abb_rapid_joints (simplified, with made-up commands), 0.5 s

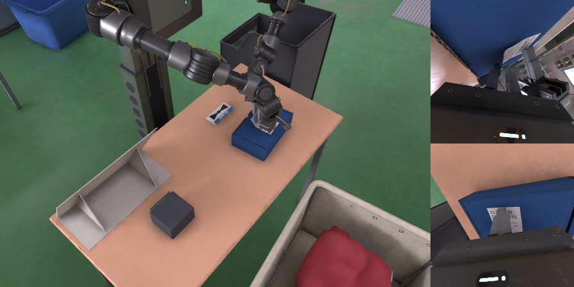R joints 80 -11 -128 40 -37 31 -27, 609 63 90, -5 38 -93, 10 -92 -38, 0. L joints 64 33 -116 101 10 -25 24, 535 55 100, 52 -64 -56, 78 10 61, 15. Torso joints 855. Base. Camera 1083 -857 1252, -40 47 -78, 76 65 -1
T_ROB_R: MoveAbsJ [79.8,-11.3,-127.6,40.0,-37.3,31.1,-27.1], v10, fine, tool0;
T_ROB_R: g_MoveTo 0.0;
T_ROB_L: MoveAbsJ [64.2,33.1,-115.7,101.2,9.6,-25.3,23.7], v10, fine, tool0;
T_ROB_L: g_MoveTo 15.3;
Set_torso [855.1];
Set_base [0.0,0.0,0.0];

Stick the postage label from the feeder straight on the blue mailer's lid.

T_ROB_R: MoveAbsJ [79.3,-11.7,-128.1,38.9,-37.1,31.6,-27.2], v10, fine, tool0;
T_ROB_R: g_MoveTo 0.1;
T_ROB_L: MoveAbsJ [64.7,33.9,-115.1,104.2,5.3,-25.7,28.8], v50, fine, tool0;
